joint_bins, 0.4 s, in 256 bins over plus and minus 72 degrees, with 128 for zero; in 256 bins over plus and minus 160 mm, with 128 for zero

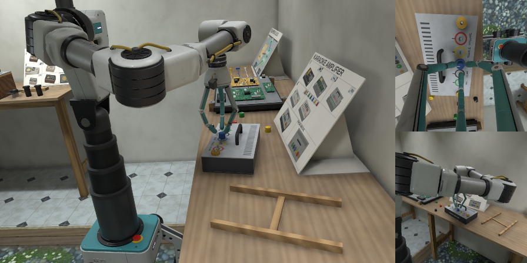R joints 78 39 -77 106 -100 96 99, 468 -88 93, 0 2 -100, -82 57 1, 27, tips 0 -20 199, 17 10 199, -17 10 199. Torso joints 337. Base. Camera 549 -999 471, -16 91 -38, 99 13 -9

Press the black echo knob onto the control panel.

130 108 126 125 126 131 135 40 128 128 128 128 128 128 128 128 128 128 128 128 128
